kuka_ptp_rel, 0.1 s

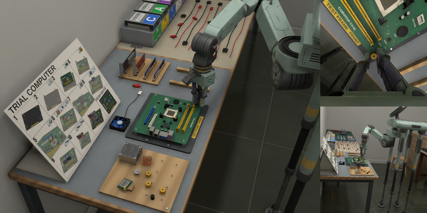R joints 67 108 -82 141 -72 81 17, 524 32 38, 0 0 -100, 83 -56 0, 15. Torso joints 601. Base. Camera 302 1089 936, 26 -71 -65, -94 -33 -1

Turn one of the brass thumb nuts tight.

PTP_REL {A1 -0.07, A2 0.22, A3 0.00, A4 -0.02, A5 0.17, A6 -0.11, A7 12.68}
GRIP(0.3)
